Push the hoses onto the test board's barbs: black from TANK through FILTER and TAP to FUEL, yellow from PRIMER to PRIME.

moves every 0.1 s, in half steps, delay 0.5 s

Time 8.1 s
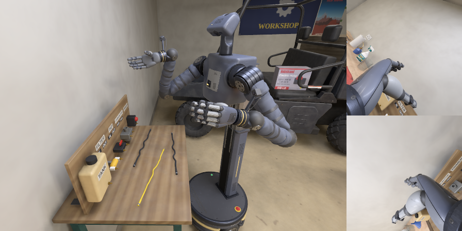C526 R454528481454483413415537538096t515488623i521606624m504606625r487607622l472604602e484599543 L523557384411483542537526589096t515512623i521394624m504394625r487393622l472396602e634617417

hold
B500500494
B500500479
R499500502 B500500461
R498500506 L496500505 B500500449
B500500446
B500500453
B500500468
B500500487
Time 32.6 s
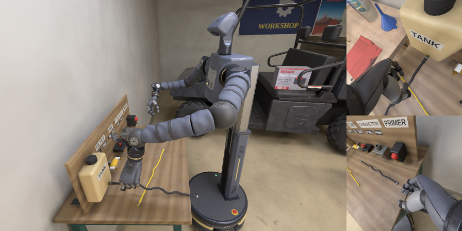C526 R465639544546564438412542479021t515529624i521565625m504565625r488565622l473568610e535602618 L457641378505591542545461580011t517471606i518434607m506456574r490460566l478461560e543564372

L553510498499556508500
L553512498499556508500
L553514498501554508500
L552514500501554508500
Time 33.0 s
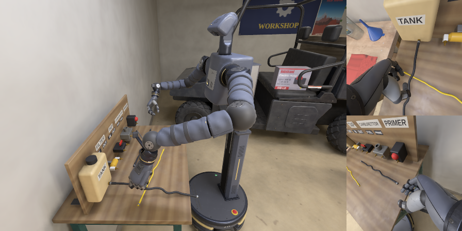C526 R465638544545564438412542479021t515529624i521565625m504565625r488565622l473568610e535602618 L469642377517593533575466557011t517471606i518434607m506456574r490460566l478461560e555562367

L552514500501556510500
L550516500503556508500
L548516499503556508500
L546516499505556509500
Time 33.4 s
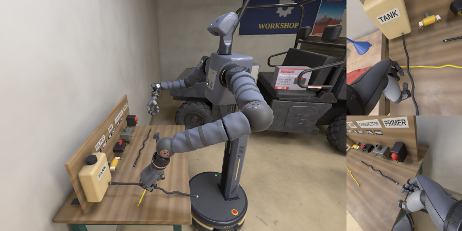C526 R465638543545564438412542479021t515529624i521565625m504565625r488565622l473568610e535602618 L481644376523595523594472521011t517471606i518434607m506456574r490460566l478461560e566561365

L546516501505558507500
L544518501505558507500
L542518501505556507500
L540518500508556505500
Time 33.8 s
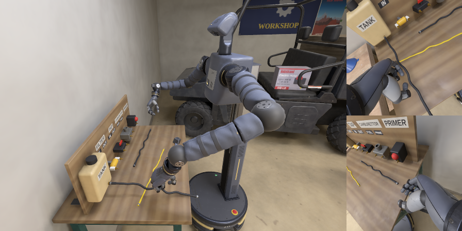C526 R465638544545564438412542479021t515529624i521565625m504565625r488565622l473568610e535602618 L492648376524596514596478481011t517471606i518434607m506456574r490460566l478461560e574561364

L536518500508556503500
L534516502508556503500e476510501
L532516502508556503500
L528514501508556503500
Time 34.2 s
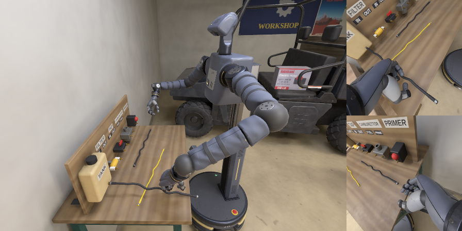C526 R465638543545564438412542479021t515529624i521565625m504565625r488565622l473568610e535602618 L502651376523597507580485443011t517471606i518434607m506456574r490460566l478461560e576561364

L528516501508554501500
L522514500508548501500
L518512500506542499500
L512508499504530498500
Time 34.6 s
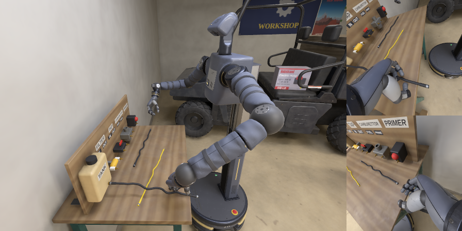C526 R465639543545564439412542479021t515529624i521565625m504565625r488565622l473568610e535602618 L510655376523597503550491414011t517471606i518434607m506456574r490460566l478461560e573564364

L506504501502518500500
L504502500502508500500
hold
hold
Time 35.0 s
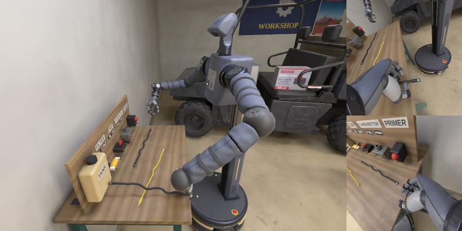C526 R465638544545564438412542479021t515529624i521565625m504565625r488565622l473568610e535602618 L516658376521598501513498401011t517471606i518434607m506456574r490460566l478461560e568567365

hold
L500506502500502500500
L500512502500504502500
L502520502500506502500
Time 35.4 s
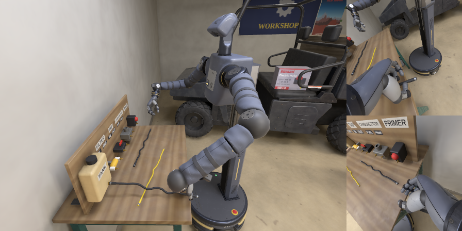C526 R465638544545564438412542479021t515529624i521565625m504565625r488565622l473568610e535602618 L518660376522598500497500400011t517471606i518434607m506456574r490460566l478461560e565569366

L502526502500506502500
L502524500
L502520498t500496500i500504500
L502514500
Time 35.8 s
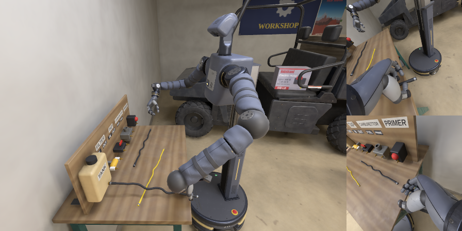C526 R465638544545564438412542479021t515529624i521565625m504565625r488565622l473568610e535602618 L518661376522598500496500400011t517471606i518434607m506456574r490460566l478461560e565569366

L502508500t500496500i500505500
Li500505500
Li500505500
L500502500500502500500t500498500i501505500
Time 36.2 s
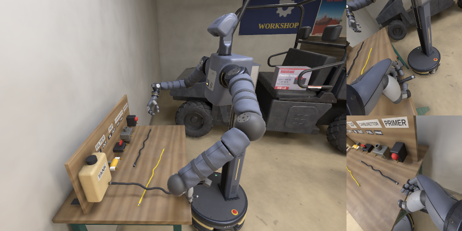C526 R465638543545564438412542479021t515529624i521565625m504565625r488565622l473568610e535602618 L518666376520598499493500400011t517471606i518434607m506456574r490460566l478461560e563571367

Lt500498500i501505500
Lt500497500i501505500
Lt500497500i500501500
Lt500497498i500505497
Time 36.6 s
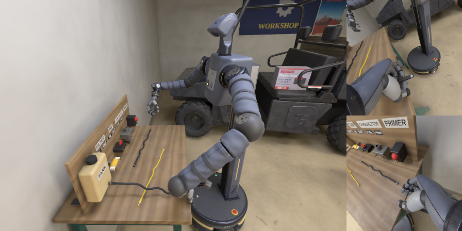C526 R465638544545564438412542479021t515529624i521565625m504565625r488565622l473568610e535602618 L519667376520598499493500400004t517467606i518440608m506456574r490460566l478461560e562573367

Lt502486491i503515490m500500498r500499498l501500498
L500500500t503477484i505523482m501500497r500500497
L500494502t503479487i505520486m500500497l501500497
L500486504500496500500t502484491i504517489m500500497r500500497l501500497
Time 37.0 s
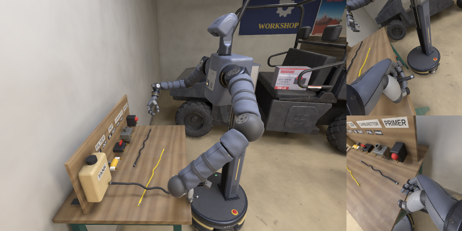C526 R465638544545564438412542479021t515529624i521565625m504565625r488565622l473568610e535602618 L518667376520598499492500400001t518465607i519443609m506456574r490460566l478461560e562573367

L496478514499490494500t501488494i503513493m500500497r500500497
L493472525499482490500m500500497l500500498
L491470541500470486500m500500497r500500497l500500498
L488470553500460482500t502485491i504516490m500500497l500500498e509480495
